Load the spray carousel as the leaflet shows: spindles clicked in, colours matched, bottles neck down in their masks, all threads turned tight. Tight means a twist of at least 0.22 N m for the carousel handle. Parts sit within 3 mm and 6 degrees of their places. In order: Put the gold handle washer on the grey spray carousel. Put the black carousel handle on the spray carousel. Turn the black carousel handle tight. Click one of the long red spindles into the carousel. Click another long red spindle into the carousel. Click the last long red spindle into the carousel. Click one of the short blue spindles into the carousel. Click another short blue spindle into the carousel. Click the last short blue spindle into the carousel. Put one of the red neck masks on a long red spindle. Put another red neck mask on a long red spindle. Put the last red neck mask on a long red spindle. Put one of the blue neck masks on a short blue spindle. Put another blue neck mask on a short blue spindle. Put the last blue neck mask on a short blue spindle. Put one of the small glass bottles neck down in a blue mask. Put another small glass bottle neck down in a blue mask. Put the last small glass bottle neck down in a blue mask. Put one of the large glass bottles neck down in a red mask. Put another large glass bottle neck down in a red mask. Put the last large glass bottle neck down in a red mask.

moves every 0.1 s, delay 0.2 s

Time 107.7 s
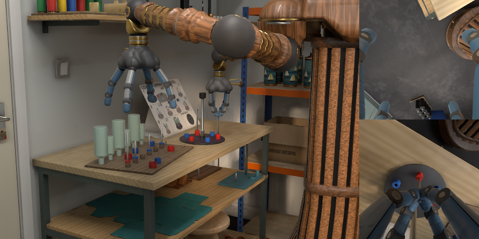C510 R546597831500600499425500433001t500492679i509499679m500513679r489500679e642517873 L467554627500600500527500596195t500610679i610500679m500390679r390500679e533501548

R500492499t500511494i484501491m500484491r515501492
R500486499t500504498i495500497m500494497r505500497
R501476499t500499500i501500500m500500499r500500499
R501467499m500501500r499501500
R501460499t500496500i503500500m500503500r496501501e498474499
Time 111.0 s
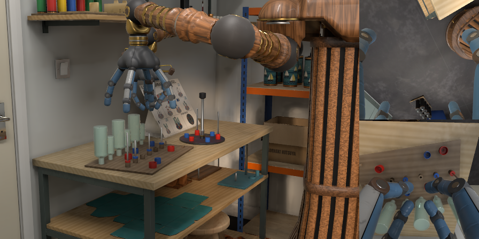C510 R464574727502600500403502475036t500472679i528500679m500528679r472500679e517492813 L467554627500600500527500596195t500610679i610500679m500390679r390500679e533501548

R472511463e481515457
R477513470499501502500e485514463
R483514479499501502500e490515474
R490513489e494512484
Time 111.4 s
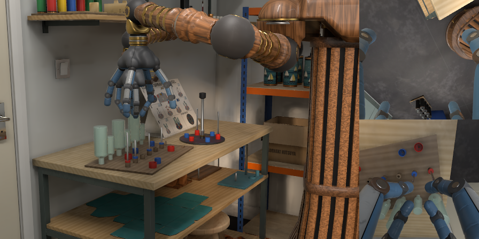C510 R451579710502600501402502478036t500472679i528500679m500528679r472500679e508497794 L467554626500600500527500596195t500610679i610500679m500390679r390500679e533501548

R496510497500500502500e497510493
R500505500e498506496
hold
hold
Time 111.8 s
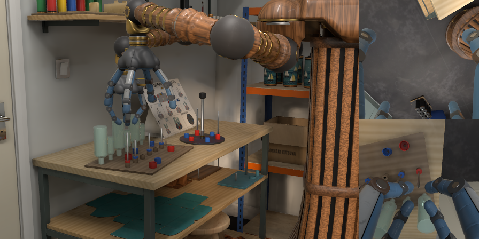C510 R447584705500600501402501479036t500472679i528500679m500528679r472500679e507500790 L467554627500600500527500596195t500610679i610500679m500390679r390500679e533501548

hold
hold
R501499502
hold
hold
